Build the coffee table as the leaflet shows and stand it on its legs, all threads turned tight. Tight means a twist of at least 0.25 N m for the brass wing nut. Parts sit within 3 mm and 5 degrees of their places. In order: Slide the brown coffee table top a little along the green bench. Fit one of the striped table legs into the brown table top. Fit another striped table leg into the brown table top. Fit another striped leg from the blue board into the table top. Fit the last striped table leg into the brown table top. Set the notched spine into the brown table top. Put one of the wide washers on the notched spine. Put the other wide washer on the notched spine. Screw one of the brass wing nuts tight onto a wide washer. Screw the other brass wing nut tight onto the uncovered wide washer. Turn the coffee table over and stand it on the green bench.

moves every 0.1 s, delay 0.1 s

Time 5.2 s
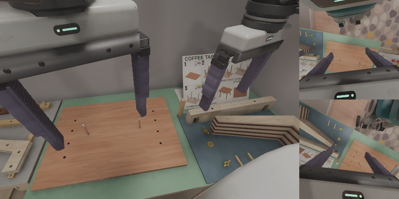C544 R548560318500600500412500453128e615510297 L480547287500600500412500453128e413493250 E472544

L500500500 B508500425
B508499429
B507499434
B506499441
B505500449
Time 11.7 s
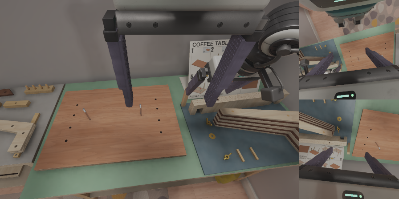C550 R548584334495592539400498491128e620522276 L508545291500600500400500499128e434491292 E500550

hold
hold
R500500500
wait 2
R508500503 L491500502
R517500507500500499460 L481500504
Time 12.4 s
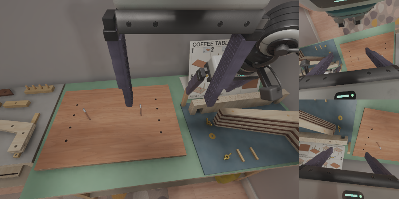C550 R549583335496591540400500490128e619521276 L507545291500600500400500499128e434491292 E500550

R526502513500500499460 L469502507500497500500
R527506517500500500460 L461505509499493500460
R503513515 L458511513498485499460
R473519510500500500460 L460518515497477499460
R455520507500500499460 L466524517496470499500e464512492
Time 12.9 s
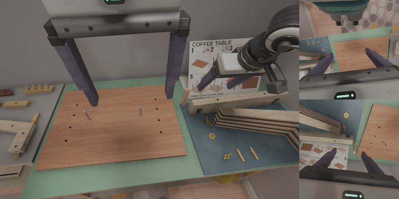C550 R555587342496591540400499491089e622524273 L489549296502600499402501483118e416495291 E500550

R452520505501500500468 L473527517495465498460
R454519503501500500500e466502532 L477527517496463498468
R454519503e464502530 L477527517497463498500
R453518504 L476527517497464497500
R453519504 L477528518497464496500
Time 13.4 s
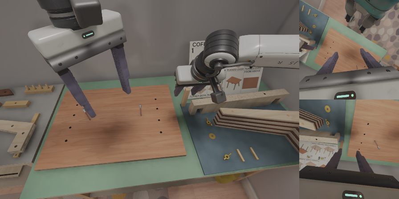C550 R530598344497591540400501490056e605525291 L474564305509599494433501425088e399503286 E500550

R453519504 L478527518498464496500
R454519504 L478526518499465496500
R454519503 L478526518499465496500e477513483
R454518503 L477527519500464495500e478512481
R456517504 L476527520501463495500
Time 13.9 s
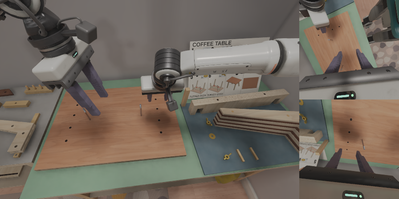C550 R505609346497591540400501491056e581531302 L462579315519598500495501400056e385512279 E500550

R461516503 L476527520501463495500
R471512502 L477526520501465496500
R482507501 L477525520502465496500
R491503501 L476526520503464497500
L474527521504464497500e491510489
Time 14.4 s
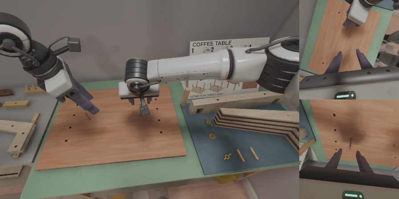C550 R489615348497591541400501491056e563536305 L449593326522596517559501420056e375520269 E500550

L473527521504463497500e494507492
L473527520504463497500
L473526520505464498500
L474525519505466499500
L478521516504470499500
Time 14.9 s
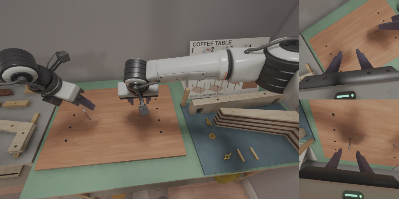C550 R488615348496591541400500490056e562536305 L434608337508593535597501475056e372525266 E500550

L482517512503476499500
L487512508503483499500
L492507505502489500500
L496503502
L499501501
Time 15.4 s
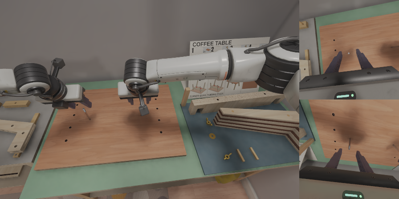C550 R488615348496591541400500490056e562536305 L427615342496591541600500509056e374529269 E500550

hold
hold
R500508500500500500480 L500508499500500500480
R500517500 L500516499e503503504
R500524499 L500524500e503505506
R500527499 L500526501e504510507
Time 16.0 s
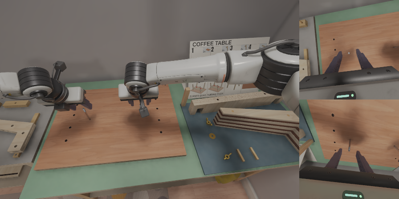C550 R489618348496591541400500490056e562538305 L426618342496591540600500509056e374530270 E500550

R499524500 L500524499e504508506
R500519499 L499518498500499500500e502506504
R500507500 L500508500e502503501
L500502500500500500500e500501500
R500500500 Le500500500
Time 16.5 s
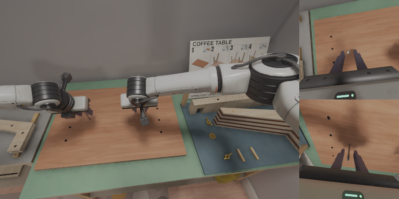C550 R488629347496591541400500490036e561544305 L426629341496591541599500510036e376534273 E500550

R500501500500500500464 L500500500500500500464
hold
L500500500
hold
hold
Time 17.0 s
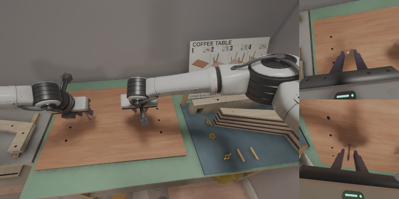C550 R488629348496591541400500490036e560544305 L426629342496591541600500510036e376534273 E500550

hold
hold
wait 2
R500500498 L502500497
R501500495 L503500494
R502500489500499500500 L505500488
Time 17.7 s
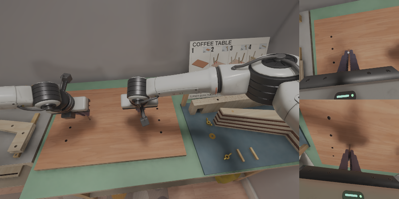C550 R489629347496591541400500490007e561544304 L426629341496591541599500510008e376534272 E500550

R504500484 L506500482
R505500479 L507500477499500500500
R506499477498499500500 L508499476
R506499477 L508499476
R506498478499499500500 L508498476499499500500
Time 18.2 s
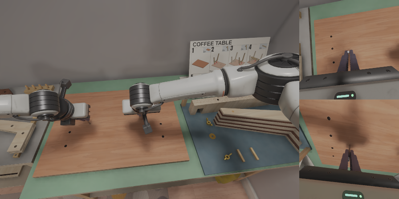C550 R491630340496591541401500489008e565544304 L428629334495591541599500511008e374535269 E500550

R505498479 L507498478
R504498482 L506498481
R503497487 L505498485
R502497490 L504497489
L503497493
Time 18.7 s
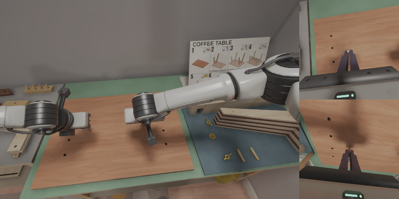C550 R493630332495591541401500488008e567544304 L431630325495591541599500512008e373536267 E500550

hold
hold
hold
R500497500500500500540 L501497499500500500540
R499497500500500500540 L501497500500500500540
R499497501500500500540 L501497501500501500540
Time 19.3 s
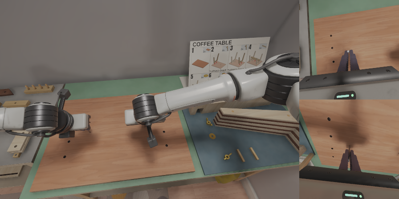C550 R494630331496592540401500488007e568544304 L431630324495591540599500512008e373537267 E500550

R499497502501500500540 L500498501500501500539
R501500501500500500532 L499500502
R501500501 L500499502e501497502
R501491501 L500491501e501493501
R500480500 L500481500
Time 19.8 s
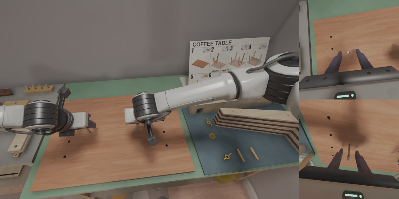C550 R493629332495591540401500488047e568543304 L431628325495591540599500511057e373536268 E500550

R500467500 L500468500
R502458500500501500530 L501458500500500500506
R513456500500505500500 L505452500500501500500
R526462500499509500500 L510451501501503500500e499481496
R540477501499514500500 L520454502502506501500e505481506
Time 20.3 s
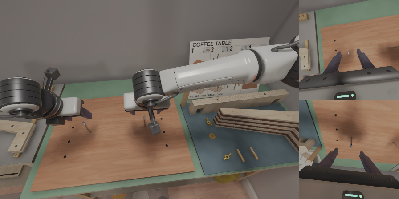C550 R497609332497591541400499493086e572533305 L433608325496591541599499510063e371529264 E500550

R551492501499518499500 L529457503503509501500e509481512
R556500501499520499500 L533460504503510500500e511481514
R556502501499521500500 L535460503504510500500e513480515
R556502500499521500500 L536461503504511500500e514480515
R556502500499520500500 L536461503504511499500e515480513
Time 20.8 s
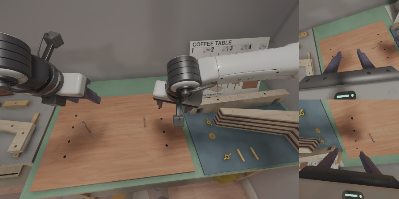C550 R525605332510592538404499528086e589529299 L449584326503588547600500493063e376518269 E500550

R555501500499520500500 L535460504504511499500
R555501500499520499500 L536460503504511499500
R555501500499520499500 L536461503504511499500
R555501500499521500500 L535461503504511499500
R555501499499521500500 L533463502503510498500e517481507
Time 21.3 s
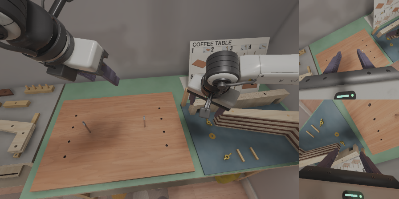C550 R555606332523593530421500561086e608530289 L469563328514584552596500472063e385508276 E500550

R555501499500520500500 L530467502503509498500
R555501499500520500500 L522476502502506499500
R554501499499520500500 L514485501501504499500
R554501499499520500500 L507493501
R554501499500520500500e516498477
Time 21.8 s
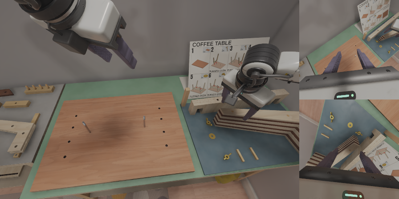C550 R585607332531593518450500587086e621531275 L481550329523582552592500461063e392501280 E500550

R554500499500520500500 L500500500501500500500
R553500499500520500500
R553501499500520501500 L499500500500500500500
R553501499500520501500
R548500499500518500500
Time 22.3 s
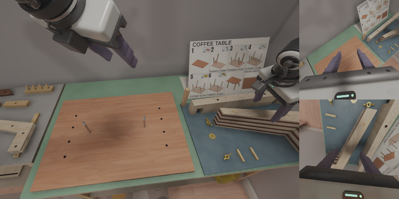C550 R614607331534594505486500599086e628531265 L481549329523582553592500460063e392500280 E500550

R541501499500515499500
R530501500500511500500
R519500500500507500500
R508499500
R502500500
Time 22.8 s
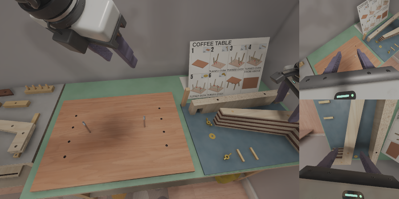C550 R631607331534594497508501600086e629532262 L481549329523582553592500460063e392501280 E500550

hold
hold
R499508500500501500492
R499517500
R499522500
R500524499
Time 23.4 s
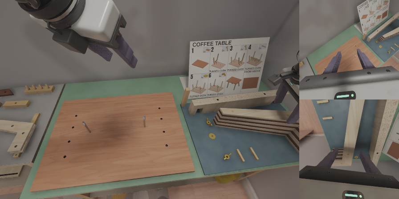C550 R631611331534594496509500600085e629533263 L481549329523582553592500460063e392501280 E500550

R500521499e499502503
R499515500
R499507501
hold
hold
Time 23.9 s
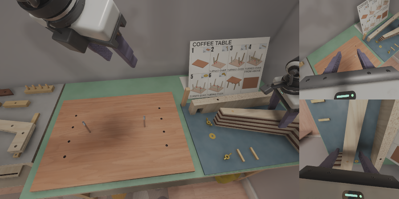C550 R631620331534594496509500600078e628535264 L481549329523582553592500460063e392500279 E500550

R500500500500500500460
R500500500500500500460
R500500500500500500460
R500500500500500500460
R500499500500500500460
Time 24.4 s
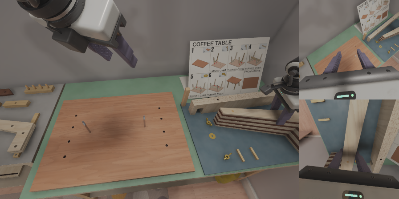C550 R631620331534594496509500600047e628535264 L481549329523582553592500460063e392500280 E500550

R500499500500500500490
R500499500500500500490
R500499500500500500490
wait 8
R499490500 L504500499500497500500
R497479500 L508500497500493500500
R489469500500500503500 L513499495500489500500
R478464500500501507500 L517500493500485500500
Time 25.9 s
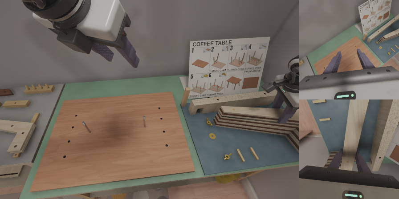C550 R631616331534594497509500600047e629534263 L483549328520582554594500465063e395499281 E500550

R463471500499502512500 L519500492500484500500
R451482500499502516500 L518500493501485500500
R445489500499501517500 L513500495500488500500e530484504
R443491500499501518500 L508500496500492500500
R441491500499502518500 L504500497
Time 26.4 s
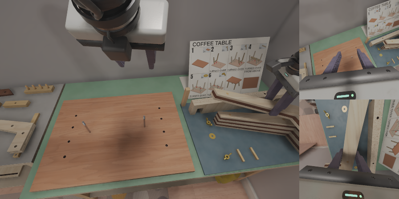C550 R610604330511599495511503599047e628531263 L491549325505582557600500491063e413489286 E500550

R442491500499502518500
R443491500499502518500e496501507
R443490500499502518500e496501507
R443490500499502518500e496502507
R443490500499502518500e496504507
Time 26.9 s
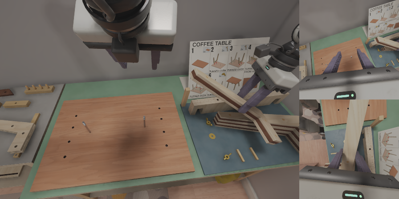C550 R579599330477597494513509599047e626532267 L493549324503582557600500494063e415488286 E500550

R443489500499502519500e496505507 L500500500
R443489500499501519500
R444489500499502518500
R444488500499502518500
R444488500500502518500
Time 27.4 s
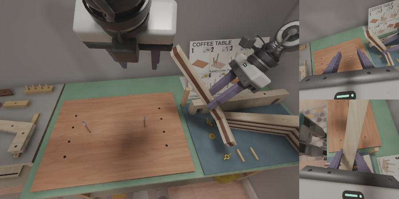C550 R548594330446584493512516598047e624535271 L493549324503582557600500494063e415488286 E500550

R444488500500502518500
R445487501499502519500e490512512
R445487501499502519500
R446487501499502518500
R447487500499502518500
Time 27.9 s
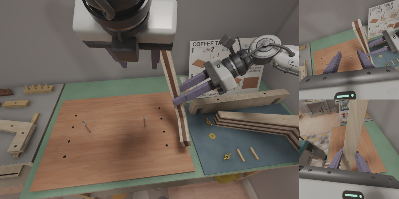C550 R517587330420560495509521597047e619542277 L493549324503582557600500494063e415488286 E500550

R451488500499502517500
R458490500500502514500
R470492501500501510500
R481495500500501507500
R491497501
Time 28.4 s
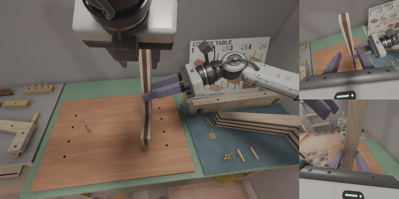C550 R493582330407536496506525597047e612552282 L493549324503582557600500494063e415488286 E500550

hold
R500499500
hold
R500499499499500501500
hold
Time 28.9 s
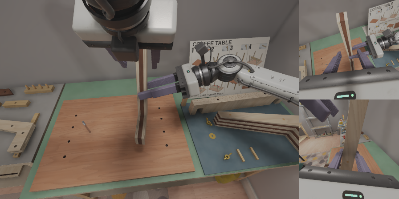C550 R491581331406534497506525597047e610554283 L493549324503582557600500494063e415488286 E500550

L500504503
L501511508
L501520514
L501528520
L501530522501501499490
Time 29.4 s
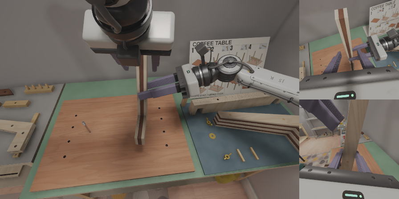C550 R491581330406533497506525597047e610554283 L493555329503582557600500494063e416491288 E500550

L502527519
R500499500 L501521515
L501516511
L501510507500500500460
L500504503500500500460
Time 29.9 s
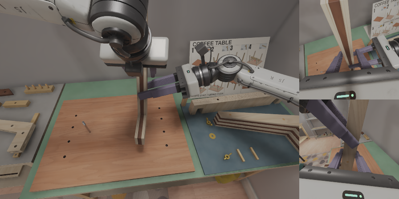C550 R491581331406533497506525597047e610554283 L493568338504582558600500493043e417499293 E500550

L500501500500500500468
L500500500
R500499499501499500525
hold
hold
hold
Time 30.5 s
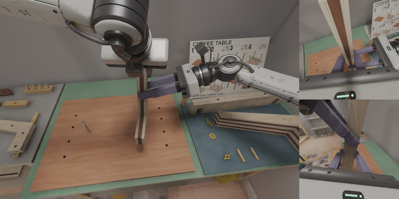C550 R491581331406534497506525597047e610554283 L493568338504581558600499494030e417499293 E500550

hold
R501501500500500500500
hold
hold
R504499500
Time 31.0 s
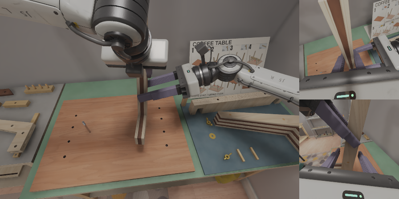C550 R491581330406533497505525597072e610554283 L493569338504582558600500493030e417500294 E500550

R512496501
R524492501e513491490
R536487501
R543483501
R546481503
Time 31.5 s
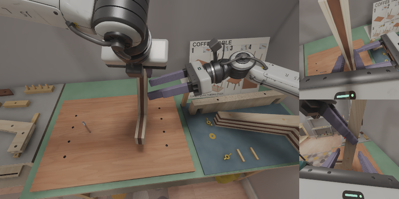C550 R501578331406533497506525597072e616551278 L493569338504581558600499493030e417500294 E500550

R547483504500500498514 L495499501
R549488503500499495500 L487499503500499500500
R550499502501499489500 L474499507500498500500e478500492
R550514500501498483500 L462499512500498500500e468502487
R550523499501498479500 L453499515499497500500e461506484
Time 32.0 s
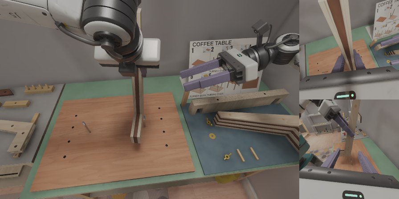C550 R527571333409541497507523597072e624545269 L487569340504581558600500495030e412500292 E500550

R551526499501498478500 L449499515499497500500e460509481
R552525499501498477500 L449500515500497500500e462510479
R553525498501498477500 L449499516500497500500e465511478
R553524498502498477500 L448499516500496501500e469511478
R553524499502497477500 L448499516500496501500e472511478
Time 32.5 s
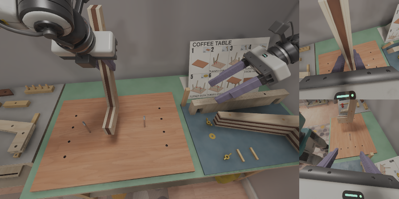C550 R556584332433574496512517598086e628538265 L461569348501582558600499499030e391505281 E500550

R553524499501498477500 L448499516500497500500e475512478
R553523499501498478500 L449498516499497500500e477511478
R554522498501497478500 L449499515499496500500e481511480
R554522498500497477500 L449499516500496500500e484511482
R554521499500498477500 L449500516500497500500e486510483
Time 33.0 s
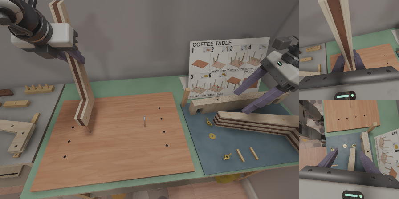C550 R585597331468595496513509599086e629535263 L432569357497582557600500506030e378512269 E500550

R554521499501498477500 L449501515500497501500e489509486
R554521499501498477500 L456507513500497501500e491509489
R554520499500497477500 L468517508500498500500
R551518499500497479500 L480525504500498500500
R544515499500498482500 L491530500
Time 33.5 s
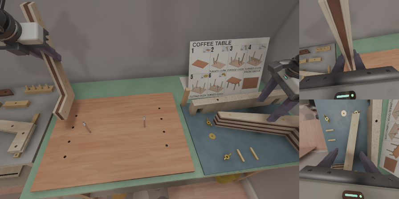C550 R614608331511599496511503599086e629535262 L408573364494582557599500511030e372518262 E500550

R535511499501499485500 L498531498
R524508499501499490500 L500532496
R513504499500499494500 L501529496
R505501500 L501523497
L501514499
